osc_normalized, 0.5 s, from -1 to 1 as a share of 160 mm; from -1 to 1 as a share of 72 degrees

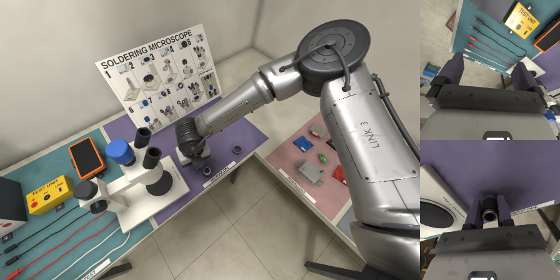R 460 -79 39, 0 0 -100, -2 -100 0, 30. L 460 459 254, 0 0 -100, 56 -83 0, 94. Base. Camera 222 -28 574, 48 -22 -85, -42 -91 0

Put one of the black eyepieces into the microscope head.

[0.018, 0.051, 0.481, 0.088, 0.005, 0.022, 1.00, 0.000, 0.000, 0.000, 0.000, 0.000, 0.000, -1.00, 0.000, 0.000, 0.000]
